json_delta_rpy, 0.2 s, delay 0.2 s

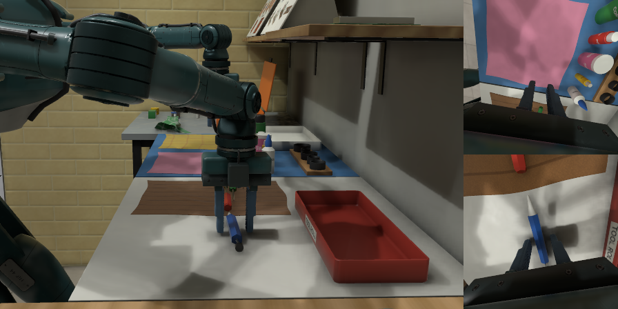R 464 -137 17, -1 0 -100, 100 5 -1, 38. L 444 325 122, 1 1 -100, 100 -3 1, 23. Base. Camera 413 -948 315, 5 98 -21, 100 -5 1

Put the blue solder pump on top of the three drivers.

{"right": {"position": {"x": 0.7, "y": 0.4, "z": 0.0}, "grip": 0.08}}
